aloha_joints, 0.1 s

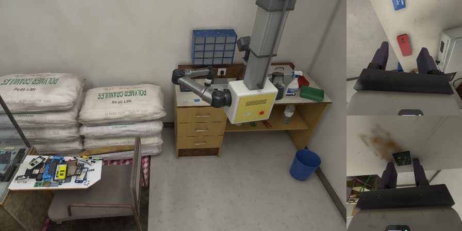R joints 74 38 -95 119 87 -85 82, 371 -127 821, -26 1 -97, -3 -100 0, 38. L joints 99 44 -100 122 90 -86 -46, 441 171 957, 6 6 -100, 83 -56 1, 64. Torso joints 266. Base. Camera -1248 804 2156, 74 -14 -66, -19 -98 0
[1.733, 0.760, -1.749, 2.125, 1.567, -1.499, -0.803, 0.68, 1.296, 0.670, -1.657, 2.070, 1.521, -1.485, 1.429, 0.40, 0.266, 0.000, 0.000, 0.000]

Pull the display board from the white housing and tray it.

[1.733, 0.760, -1.749, 2.125, 1.567, -1.499, -0.803, 0.68, 1.290, 0.670, -1.660, 2.065, 1.514, -1.481, 1.425, 0.40, 0.266, 0.000, 0.000, 0.000]
